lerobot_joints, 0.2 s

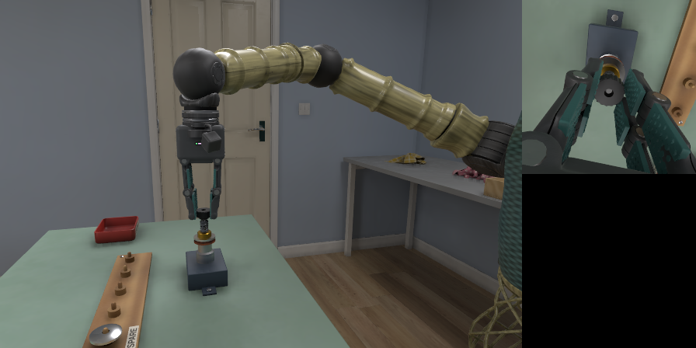R joints 120 27 59 79 119 81 -37, 866 -133 139, 0 -1 -100, 98 -18 0, 24. Torso joints 508. Camera 931 462 313, -28 -94 -19, -96 28 0
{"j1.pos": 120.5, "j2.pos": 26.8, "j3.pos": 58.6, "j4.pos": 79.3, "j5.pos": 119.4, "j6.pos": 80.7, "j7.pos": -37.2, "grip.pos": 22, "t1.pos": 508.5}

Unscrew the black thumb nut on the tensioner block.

{"j1.pos": 118.3, "j2.pos": 27.9, "j3.pos": 62.3, "j4.pos": 79.2, "j5.pos": 116.9, "j6.pos": 82.8, "j7.pos": -62.7, "grip.pos": 14, "t1.pos": 508.5}
